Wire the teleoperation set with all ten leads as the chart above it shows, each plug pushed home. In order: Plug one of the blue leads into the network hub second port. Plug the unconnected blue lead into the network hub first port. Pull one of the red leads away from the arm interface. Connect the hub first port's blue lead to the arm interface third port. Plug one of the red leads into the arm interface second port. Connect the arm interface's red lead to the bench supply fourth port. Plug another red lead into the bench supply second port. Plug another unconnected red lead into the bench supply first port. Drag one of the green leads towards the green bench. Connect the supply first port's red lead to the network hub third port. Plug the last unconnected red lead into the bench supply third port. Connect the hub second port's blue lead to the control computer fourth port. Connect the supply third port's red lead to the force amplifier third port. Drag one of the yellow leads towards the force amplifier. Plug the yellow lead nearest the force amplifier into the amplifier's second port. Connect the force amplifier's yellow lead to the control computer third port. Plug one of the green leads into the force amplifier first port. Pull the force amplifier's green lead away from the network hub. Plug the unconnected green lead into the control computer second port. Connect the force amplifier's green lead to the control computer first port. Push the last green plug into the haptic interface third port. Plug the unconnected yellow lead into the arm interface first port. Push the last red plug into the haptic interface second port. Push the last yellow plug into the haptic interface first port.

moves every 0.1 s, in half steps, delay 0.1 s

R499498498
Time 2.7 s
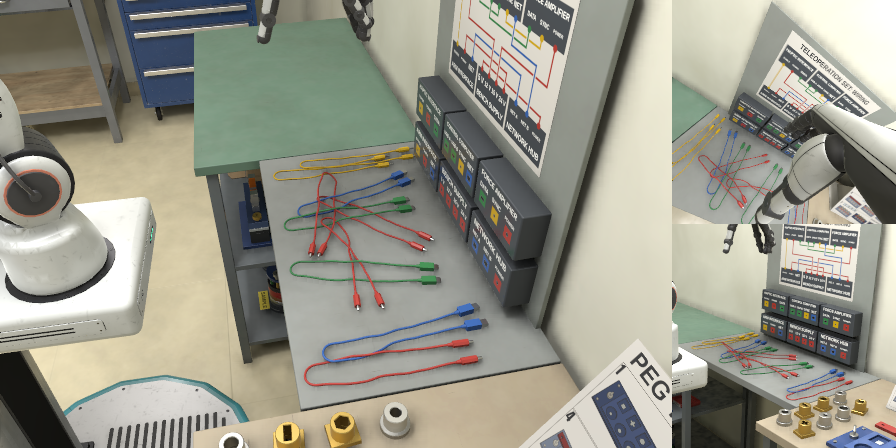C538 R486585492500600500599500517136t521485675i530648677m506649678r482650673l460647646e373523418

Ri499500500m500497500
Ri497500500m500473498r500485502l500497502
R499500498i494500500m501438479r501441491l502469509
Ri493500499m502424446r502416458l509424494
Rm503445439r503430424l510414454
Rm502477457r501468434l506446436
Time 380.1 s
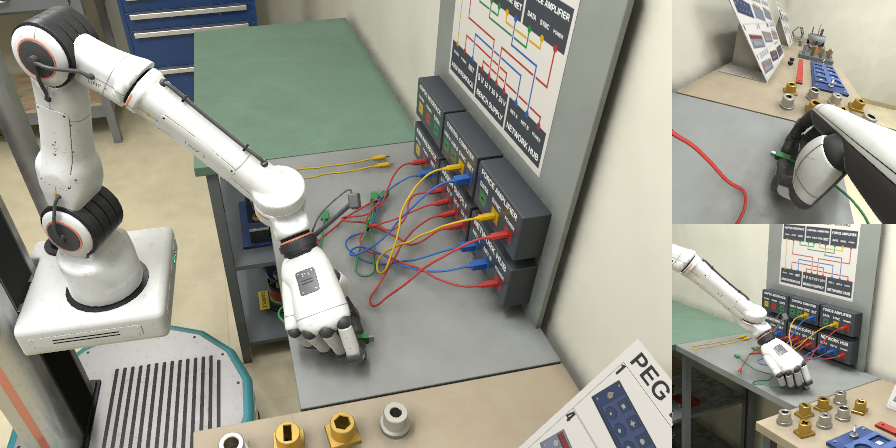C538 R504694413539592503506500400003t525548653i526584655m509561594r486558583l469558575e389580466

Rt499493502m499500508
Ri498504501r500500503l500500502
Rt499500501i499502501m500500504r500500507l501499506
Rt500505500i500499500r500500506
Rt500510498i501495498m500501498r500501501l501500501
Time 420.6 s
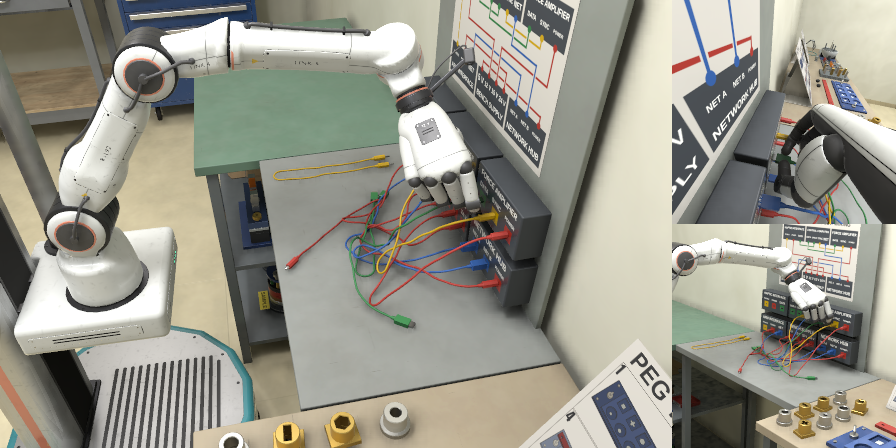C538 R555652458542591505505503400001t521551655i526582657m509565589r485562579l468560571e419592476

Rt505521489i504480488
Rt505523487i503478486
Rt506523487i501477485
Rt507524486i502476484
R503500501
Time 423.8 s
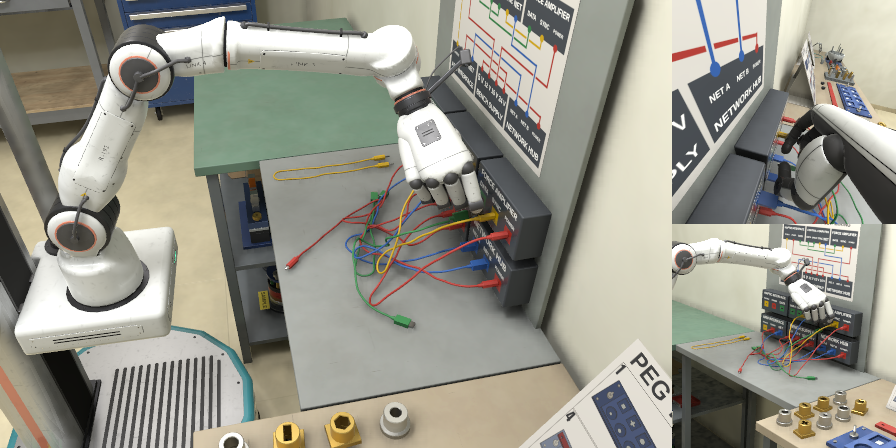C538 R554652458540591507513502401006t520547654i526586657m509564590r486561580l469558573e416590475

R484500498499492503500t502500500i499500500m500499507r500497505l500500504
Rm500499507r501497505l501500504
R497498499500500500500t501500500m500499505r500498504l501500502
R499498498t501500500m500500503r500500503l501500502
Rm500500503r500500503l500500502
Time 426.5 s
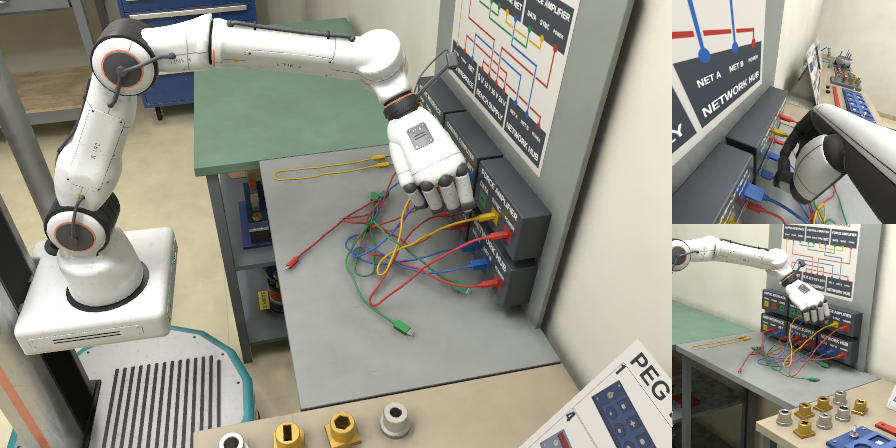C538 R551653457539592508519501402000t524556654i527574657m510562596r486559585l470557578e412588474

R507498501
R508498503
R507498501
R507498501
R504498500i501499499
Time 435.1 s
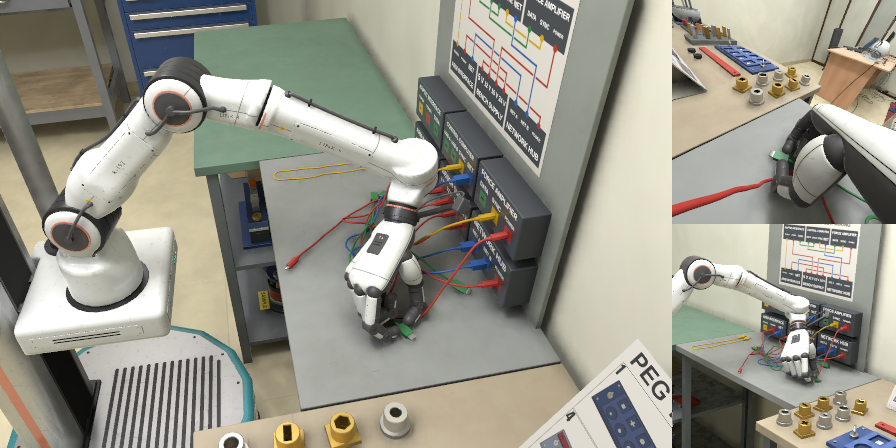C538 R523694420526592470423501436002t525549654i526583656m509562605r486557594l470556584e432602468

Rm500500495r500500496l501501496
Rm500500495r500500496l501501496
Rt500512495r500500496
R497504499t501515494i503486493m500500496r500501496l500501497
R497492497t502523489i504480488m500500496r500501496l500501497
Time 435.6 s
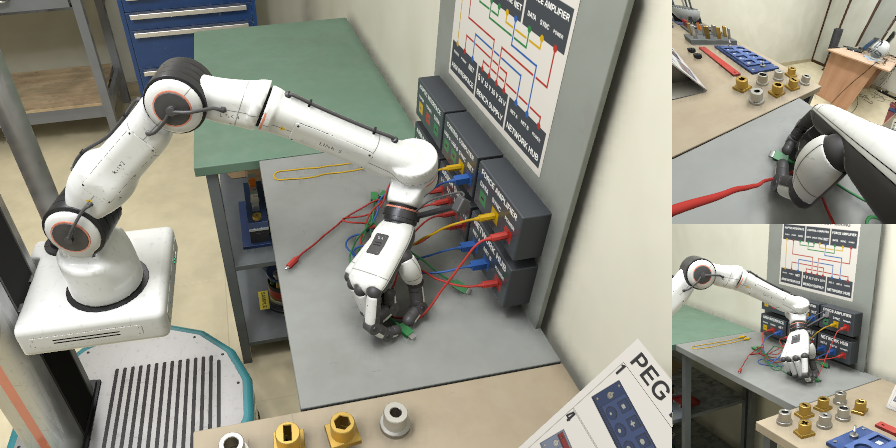C538 R523694420526592470423501436001t526549653i526581655m509561597r486557587l470557578e432602468

R495478498t502524489i504479488m500500496r500501496l500501497
R493466499t502522489i503479488m500501496r499501496l500501497
R488458503500498500500t502518491i502482490m500501496r499501496l500501497
R470442506500490500500t501514494i501485493m500501496r499501496l500501497
R455424511500482500500t501512495i501487494m500501497r500502498l500501498
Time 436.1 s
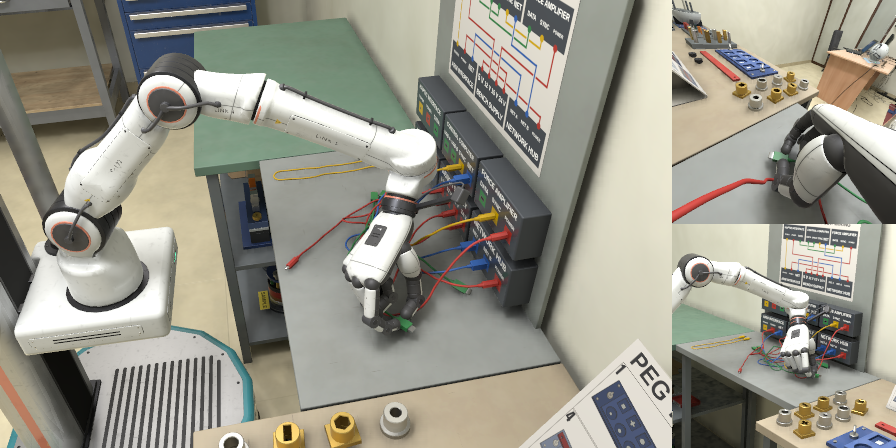C538 R522689420526592470423501436000t525551654i527582657m509562591r486558581l469558573e429599468

R450410520500482500500m500502499
R456408530499482503500t502516493i503485492r500503500
R473410544499478503500t503518491i504482490l500500501
R491412556502474504500t503521489i504480488m500500501
R505416563502476504500t503522488i503478486
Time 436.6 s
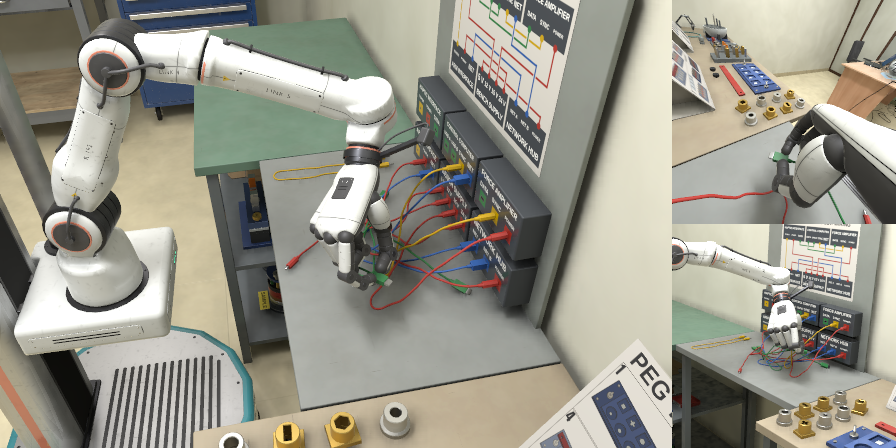C538 R511665427531592476437501422001t524551655i527581657m509564588r486561579l468560571e408586471

R514424568502478504500t503525487i501476485
R524432570502476504500l501500500
R535440570502476504500t506525486
R553464567501482502500
R570492561502488499500
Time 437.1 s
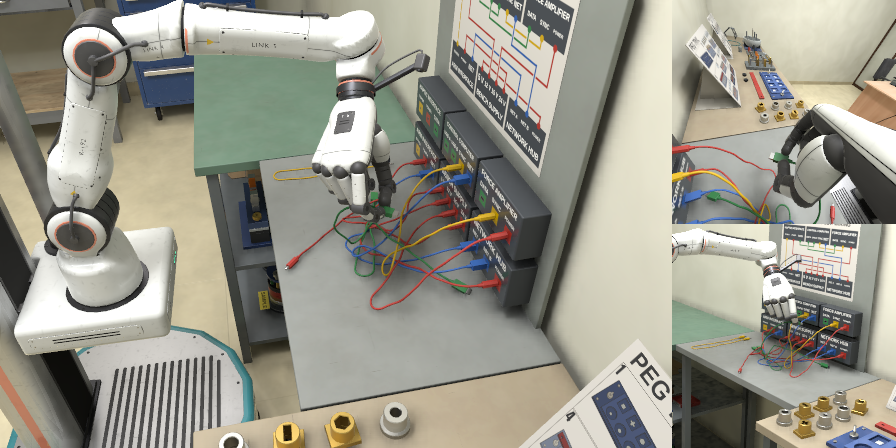C538 R516645446532593484457500410001t522551655i525581658m509564589r486562579l468560572e403584475

R579514553502490499500
R577522543501492497500
R572522530
R561520520
R534512509501498497500
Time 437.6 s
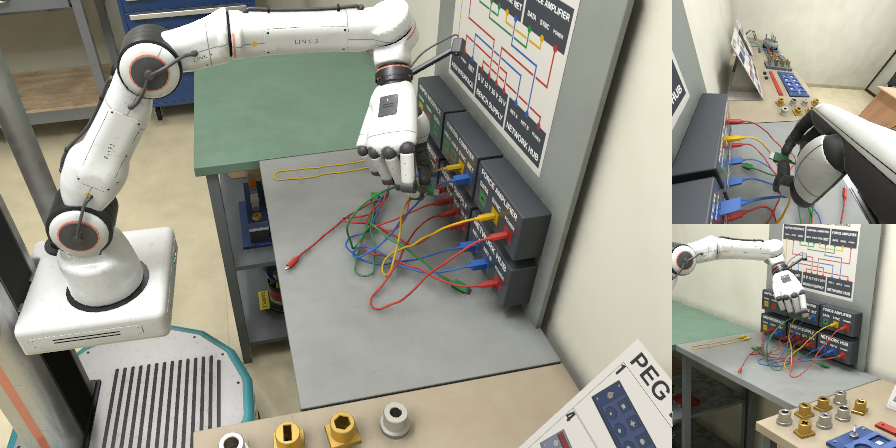C538 R535647460533594487464500407001t523551655i525581658m509564589r486562579l469560572e421594480

R512504502
hold
Rt506521489i505479487m500500499
Rt505517491i504483490m500501497r499501498l500501499
R500500496499492498500t504513493i503487492
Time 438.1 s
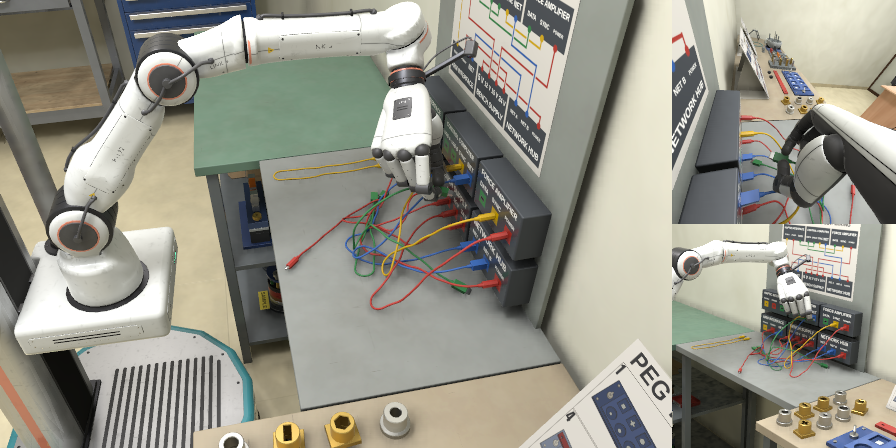C538 R540649461534593488465500406001t523551655i525581658m509564589r486562579l469560572e425597481

R502500490499480498500t503512494i502488493m500500499
R503502486501472497500t502513494i500487493m500499502r500499500l501499501
R504502485500470496500t503516492i502485491r500499501
R504502485500470496500t503519491i504483490
R505502487500470496500t503521489i504481488
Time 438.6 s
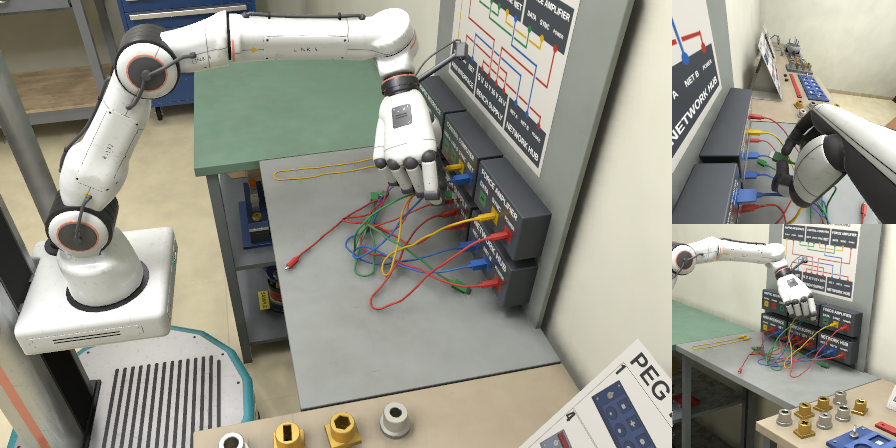C538 R542650459537593494483501402001t525550655i526581657m509564588r485561578l468560571e417591479

R503502488500470496500t504523487i504478486
R504502489500470496500t504525486i502476484
R509502492500474496500
R522506495498484496500
R523506497499492498500
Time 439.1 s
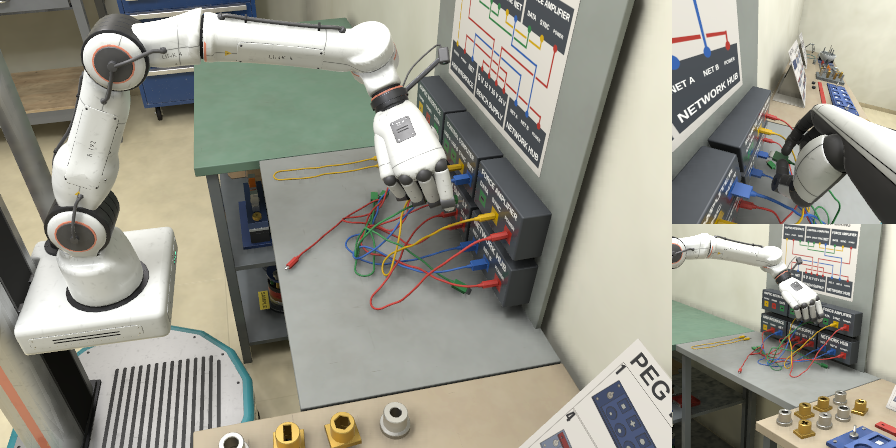C538 R544651457540592505510501401001t525550656i526581657m509564588r485561579l468560572e408586475

Rt504524486i505478486
R499496498
Rt503524486
Rt502520489i504482489m500501499r500501499l500500499
R502498499499496498500t501515492i503486492m500501498r500502498l500501499
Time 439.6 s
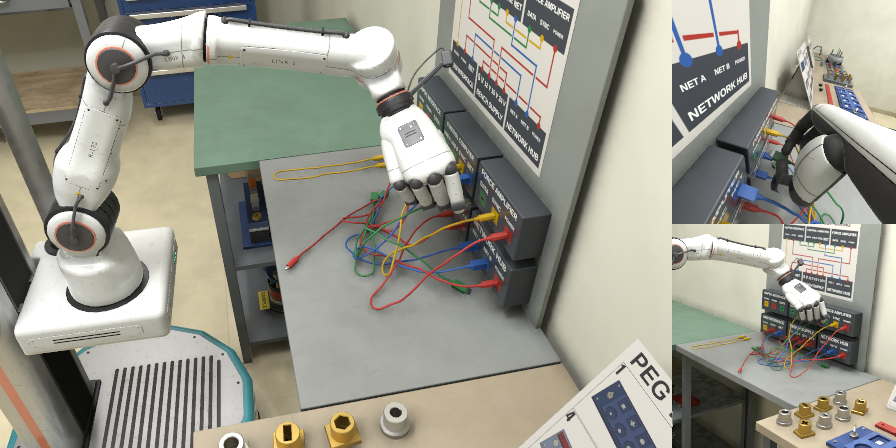C538 R547652456540591506513501401001t526550656i526581657m509564588r485561579l468560572e410587475

R506498499500488500500t501512494i501489494r500501498
R509498501500484500500m500499500r499500500l501500500
R514498503i501488493m500499501r500499501l501499501
R517498504t503514493i503486492m500499502
R514498503t502512494i502488494
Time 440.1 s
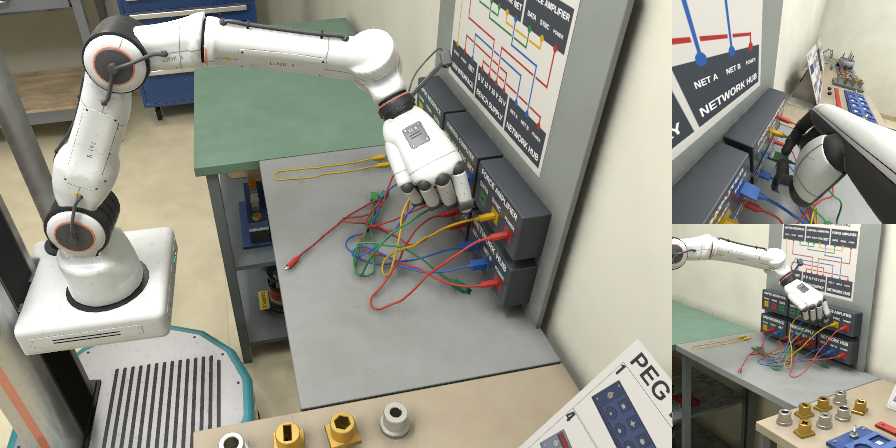C538 R550652457540591509522500402001t525550655i526581657m509564587r485562578l468560571e410587474

R507498501
hold
Rl501500501
hold
hold
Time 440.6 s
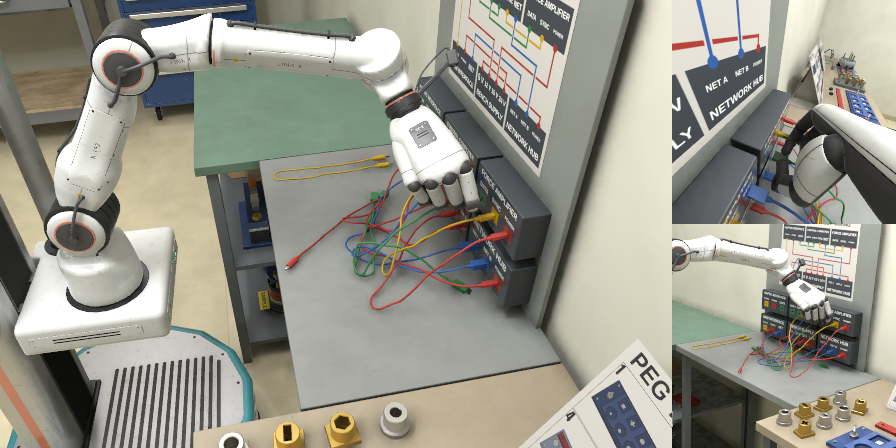C538 R552652458540591509522500402001t525550655i526581657m509564589r486561579l468560571e412588474

hold
R499498498
R501498497
R504498498
R504498500
R504498500
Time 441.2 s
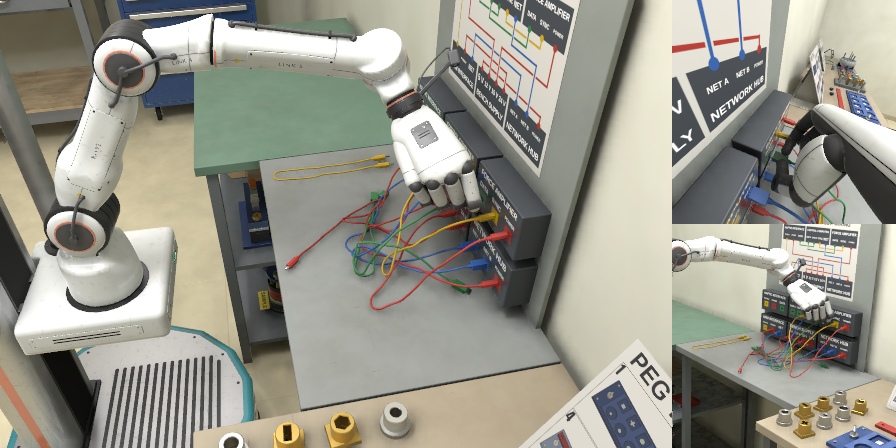C538 R553652457540591509522500402001t525550655i526581657m509564589r486562579l468560572e413588474

R504498500
R503498501500498500500t502513493i503487493
Rt502516492i503485491
Rt503518491i504483490
Rt503521489i504480488
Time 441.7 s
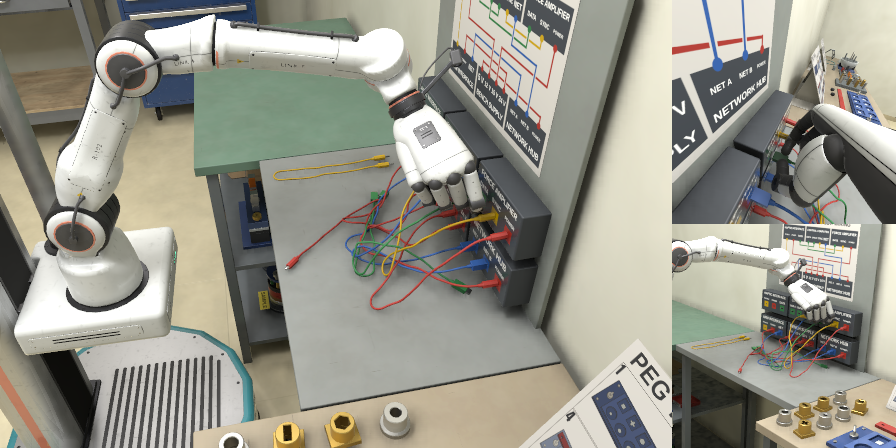C538 R554652458540591509522500403001t525550655i526581657m509564589r486562579l468560572e414589474

Rt503523487i504478486
Rt503522488
R500498500500502500500t503520489i504480488
Rt504522488i505478487
R503498503500504500500t504525486i505476485
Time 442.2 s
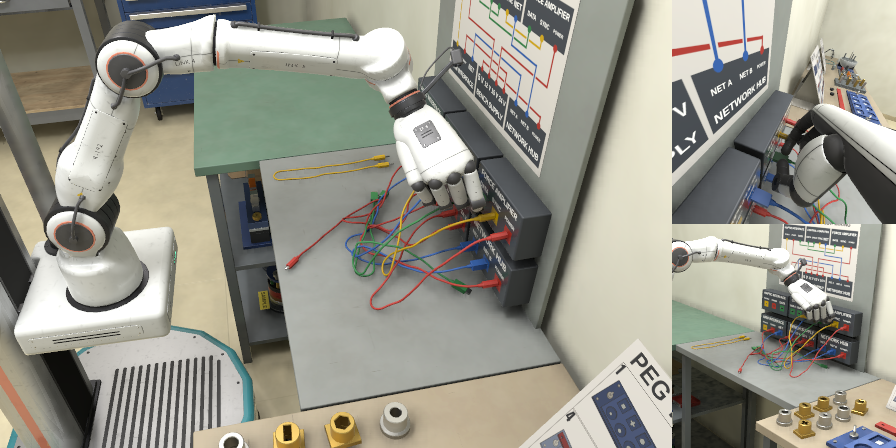C538 R554652457540591509521500402000t524551655i527581658m509564589r486562579l468560572e414589474

R507498506500506500500i503476484
R509500505500506500500
R513498505
R514500507
R514498507
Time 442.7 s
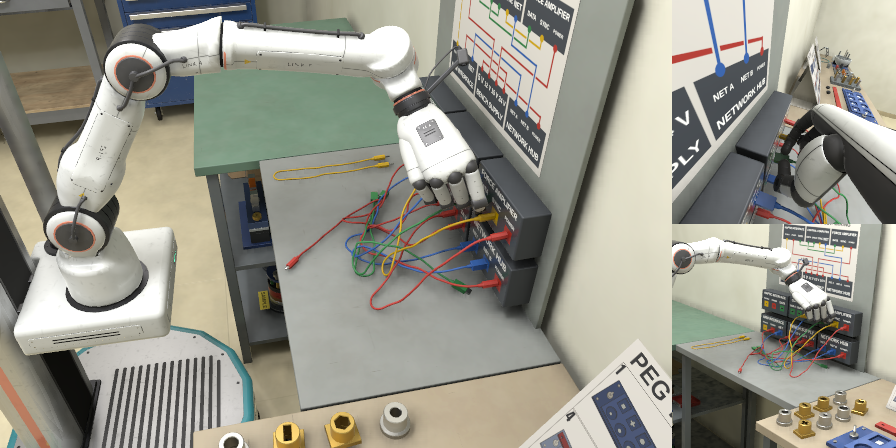C538 R555652457540591507517501401000t521552655i527582658m509564589r486562579l468560572e416590475

hold
R508498508
hold
R505500507t509524487
hold
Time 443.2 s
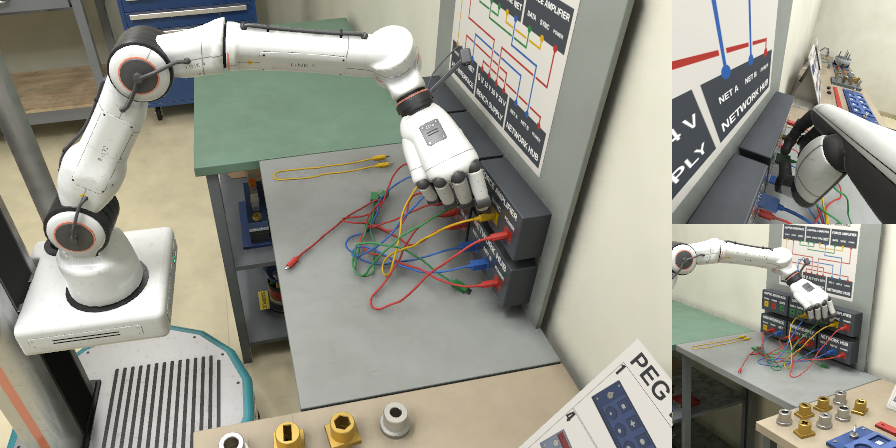C538 R556652458540591507517501401000t520552654i527582658m509564589r486562579l468560572e418591475

hold
R504498509
R505498511
R506500513
Rt509524487
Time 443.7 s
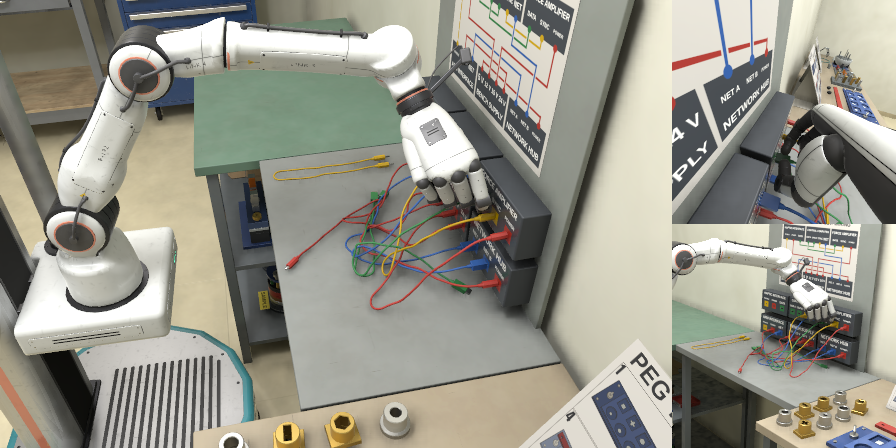C538 R556652458540591507517501401000t521552655i527582658m509564589r486562579l468560572e418591475

R505498511
hold
R506500508
R506500508
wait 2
Rt505516492i502483490
Rt501504498i500496498
Rt500499500i501500500
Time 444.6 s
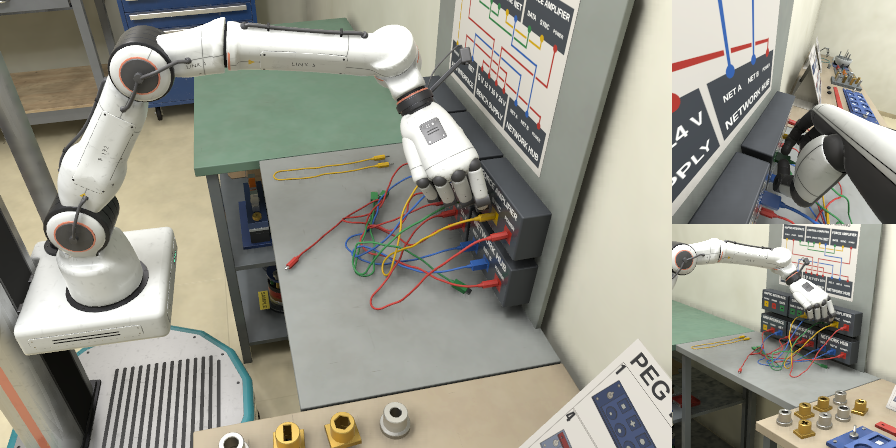C538 R557651459540591507517500402000t523551655i525582658m509564589r486562579l468560572e418591475

Rt500498500i501501500
Rt500496501i501501500
Rt500496501i500502500
Rt500495500i499505499m500499504r500499502l500499502
Rt501497500m500498509r501495505l502496504
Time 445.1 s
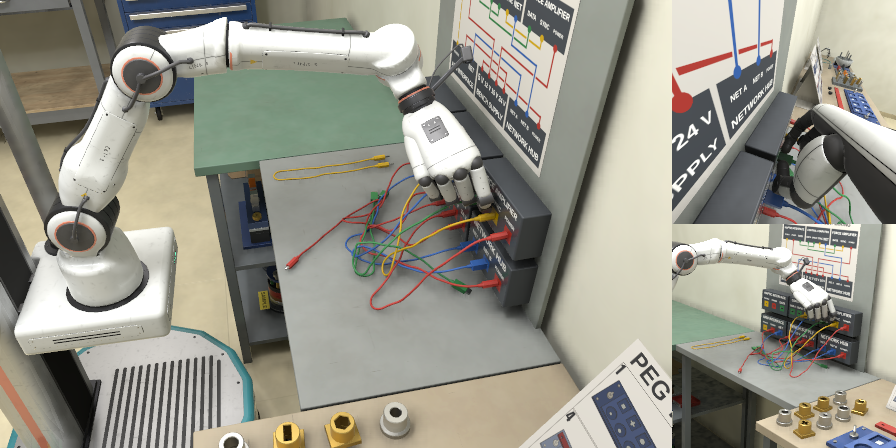C538 R557651459540591508518500402005t523548655i527586658m509564589r486561579l468560572e418592476

Ri498503499m500498512r500499507l501498506
Rt501498500i499500499m500499510r500499505l501497505
Rt501498500i500498500m499500507r499502506l501499507
hold
R496500500m500501503r500500503l500501504
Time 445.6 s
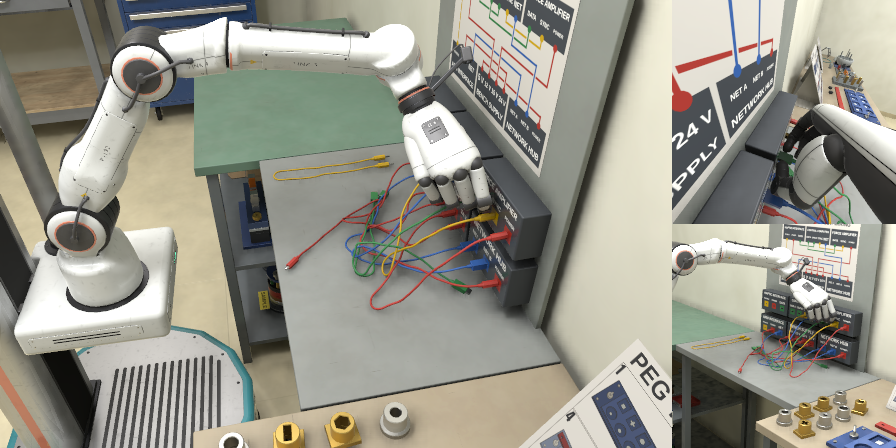C538 R557652460540591508518501402007t524547654i525589657m509561603r486559588l470555581e418592476

Rt501498501r500499502l500500502
R496498500t500498501r500499502l500500502
R491494499r500499502
R481490497t499498500r500499502
R469484494t499499500l501500500
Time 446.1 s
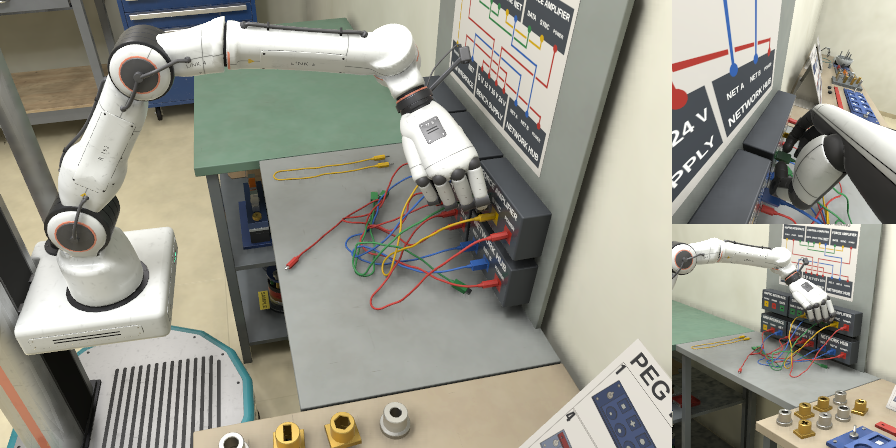C538 R556651459540591508518501402009t525545655i525588657m509562605r486558592l469555585e417591476

R459482491t499501500r500499501
R457482490
R464484492
R481490495
R493498499
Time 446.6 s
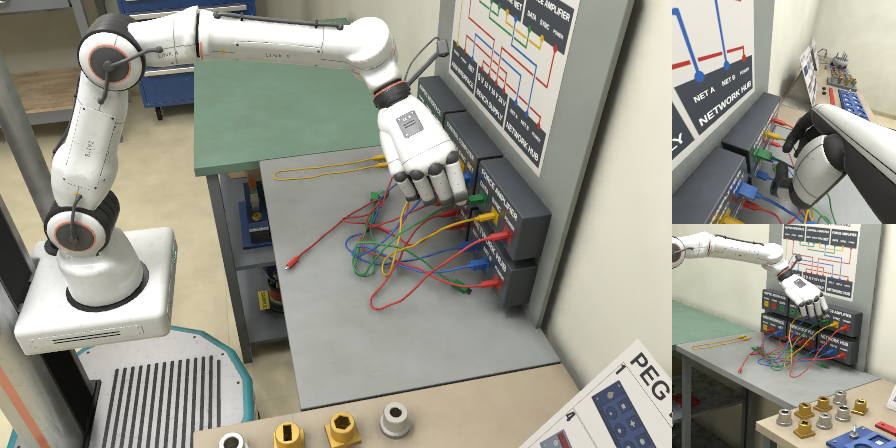C538 R546647457541591508518500402008t524545655i525588657m509562605r486557593l470555585e408586474

hold
hold
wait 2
R497496499
hold
hold
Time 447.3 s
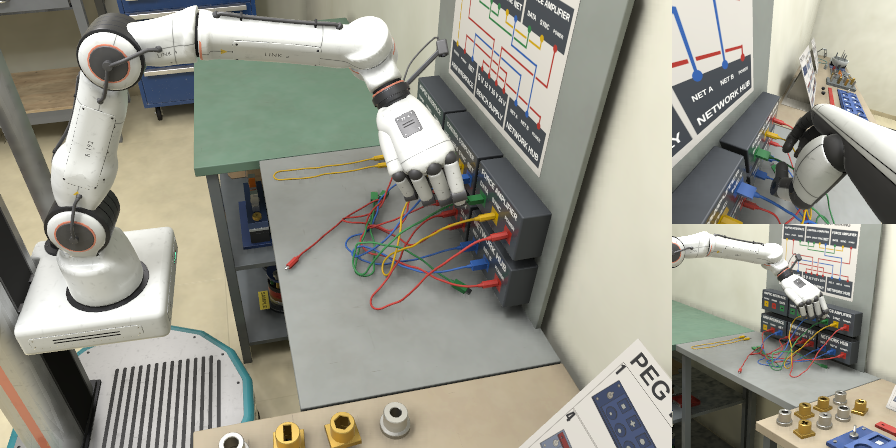C538 R546647457540591508518500402008t524545655i525588657m509562605r486557593l470555585e407585474

hold
R470490496i500499499
R440484493500502500500t500503498i500496498m500500499r500500499l500500499
R429492498500510500500t500502500i500498500m499500500r500500501l501500500
R436514508501520502500t500503499i500497499m500500499r500500499l500500499
R430530515499526503500t501507498i501494498m500500496r500500496l501501497
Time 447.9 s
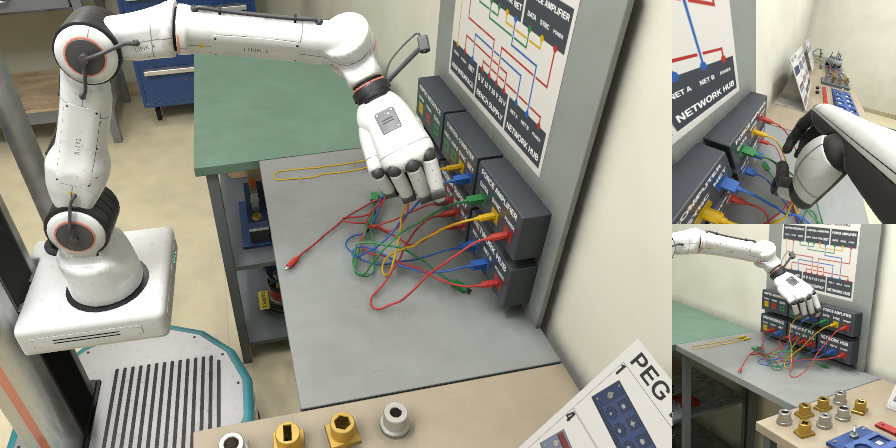C538 R538645456541591507516500401006t524547654i525586656m509562605r486557593l470555584e398582474

R420536517499528503500t500500501i500500501m500500501r500500501l500500501
R416538517502528504500t500498501i500502501r500500502
R416540517502530504500l500500502
R424540515500528504500
R436544514500524504500
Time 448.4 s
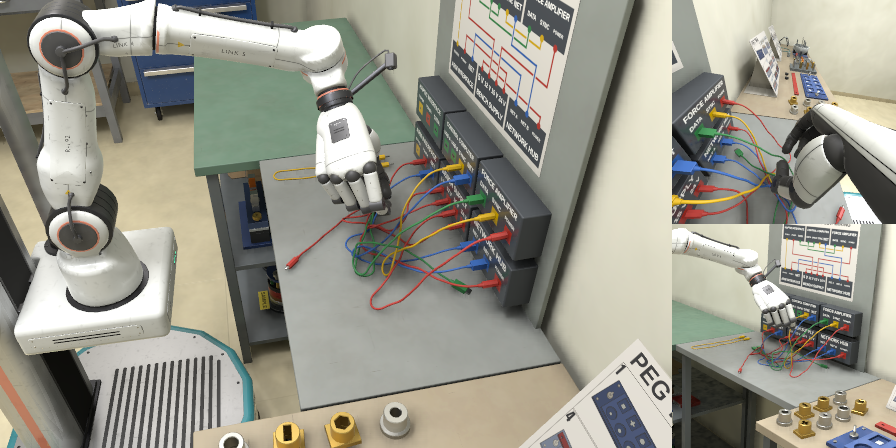C538 R515655460541591496489501401004t524548655i526586657m509562605r486557594l470555585e389580475

R462554508502514504500
R484562503
R494544501
hold
R497498499
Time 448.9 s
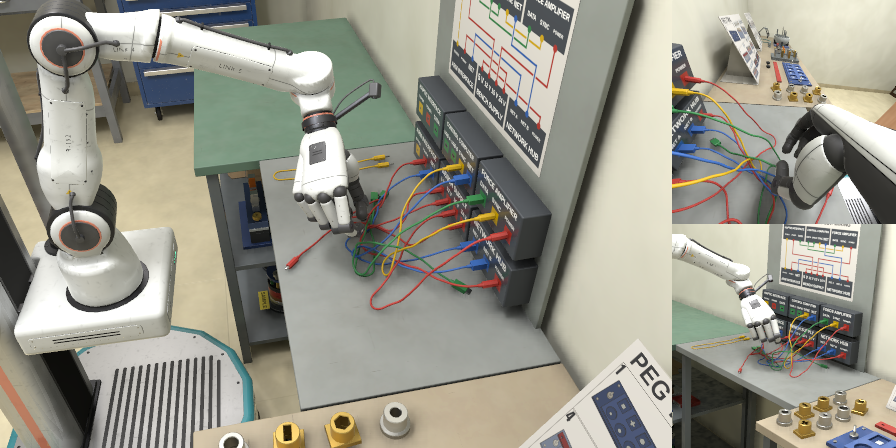C538 R506668462539592492478501402005t524548655i526586656m509562606r486557594l470556585e389580476

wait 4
R499500498
hold
hold
hold
R515520496
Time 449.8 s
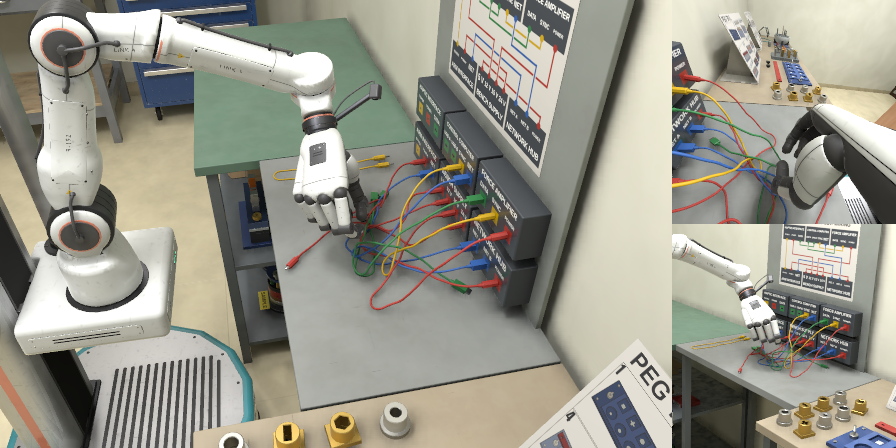C538 R506668462538592492478501402005t524548655i526586656m509562606r486557594l470556585e389580476

R530540494
R524546494
R507538497499500498500
R499526498
R497516499
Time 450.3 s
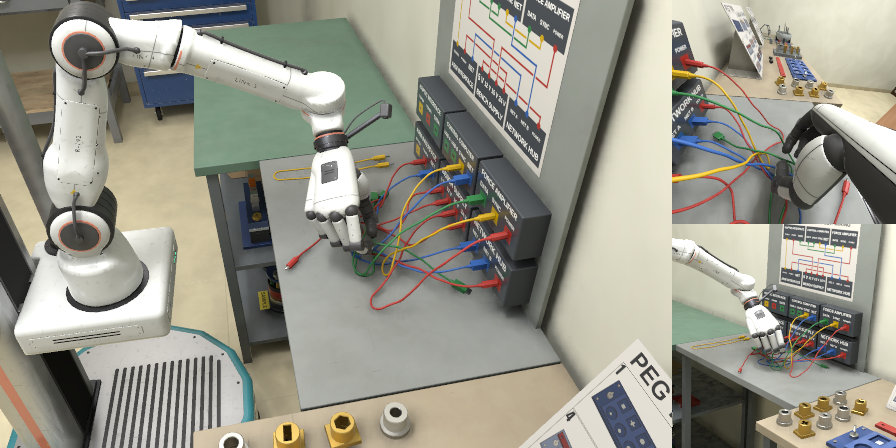C538 R511679461538592492478500403005t524548655i526586656m509562606r486557594l470556585e396581477

R499506498
hold
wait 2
Rt500506500i500495500
hold
Rt500506500i500495500
